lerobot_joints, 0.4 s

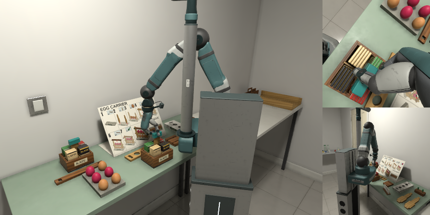R joints -89 18 125 37 -45, 79 350 160, 42 -43 -80, -56 57 -60, 0, tips 55 47 115, 21 43 118, 5 45 116. Torso joints 721. Base. Camera -970 131 692, 93 16 -34, 17 -98 0
{"j1.pos": -89.0, "j2.pos": 18.2, "j3.pos": 124.9, "j4.pos": 37.0, "j5.pos": -45.2, "grip.pos": 0, "thumb_x.pos": 55.0, "thumb_y.pos": 47.1, "thumb_z.pos": 115.0, "index_x.pos": 20.5, "index_y.pos": 43.2, "index_z.pos": 118.1, "middle_x.pos": 5.0, "middle_y.pos": 44.7, "middle_z.pos": 115.9, "t1.pos": 721.5, "forward.pos": 0.0, "left.pos": 0.0, "turn_left.pos": 0.0}

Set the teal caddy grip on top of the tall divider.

{"j1.pos": -89.4, "j2.pos": 20.5, "j3.pos": 125.3, "j4.pos": 34.2, "j5.pos": -44.7, "grip.pos": 0, "thumb_x.pos": 50.1, "thumb_y.pos": 51.8, "thumb_z.pos": 114.5, "index_x.pos": 20.3, "index_y.pos": 40.6, "index_z.pos": 116.8, "middle_x.pos": 5.0, "middle_y.pos": 44.7, "middle_z.pos": 116.0, "t1.pos": 721.5, "forward.pos": 0.2, "left.pos": 0.0, "turn_left.pos": 0.0}
